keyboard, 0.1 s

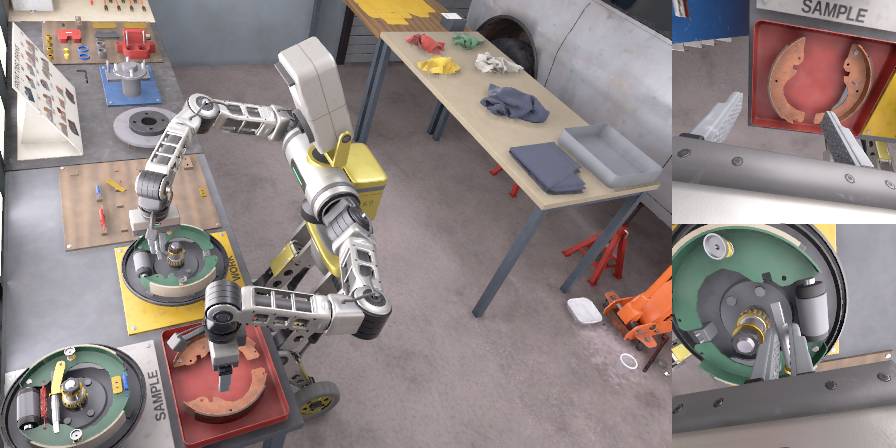R -275 1025 914, 0 100 1, -92 0 -40, 12. L -62 959 561, 0 100 0, -31 0 95, 90. Base. Camera 1165, 13 68 72, 98 -18 0

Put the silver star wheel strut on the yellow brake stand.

R> d5 f9 s6 x12
